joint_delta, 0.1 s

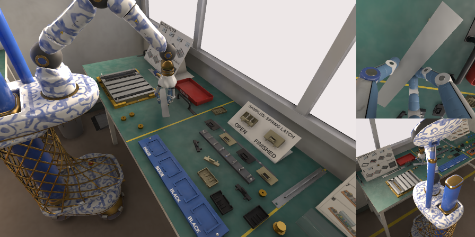R joints 24 41 -1 96 1 42 -7, 512 -214 73, 1 -1 -100, 95 -32 2, 25, tips 0 -40 152, 4 5 147, -14 3 148. Torso joints 592. Base. Camera 80 -937 677, 44 62 -66, 84 -53 6

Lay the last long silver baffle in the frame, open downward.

R410457469588528461658485t500512498i497491496m503495497 B500500500
